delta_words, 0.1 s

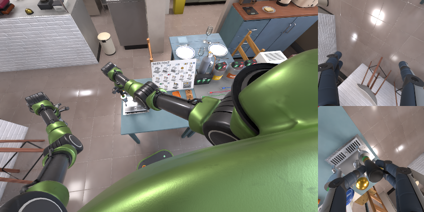R -293 773 515, -26 96 13, -88 -29 39, 20, tips 0 -19 145, 12 18 147, -12 19 146. L -686 772 323, -35 88 33, 36 45 -82, 126, tips 0 75 145, 12 -74 147, -12 -74 147. Base. Head -27 63. Camera 1816, 0 89 45, 100 0 0

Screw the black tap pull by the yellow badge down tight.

R left 1 tipnear 1 cw 36 close 15t500517494i500486495m500487495 L right 0 B500500500 E499500
